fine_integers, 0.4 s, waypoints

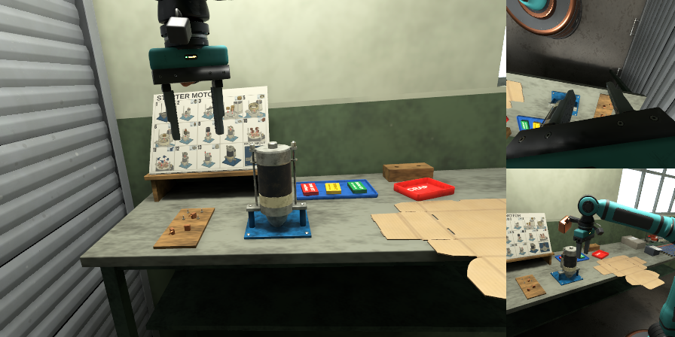R 539 255 319, 0 0 -100, 6 100 0, 58. Camera 61 352 385, 90 -35 -28, -38 -92 -8
53879,25546,31853,-876,-31393,23,5816

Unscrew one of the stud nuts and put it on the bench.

58651,21538,31102,-9972,-29753,15,1916
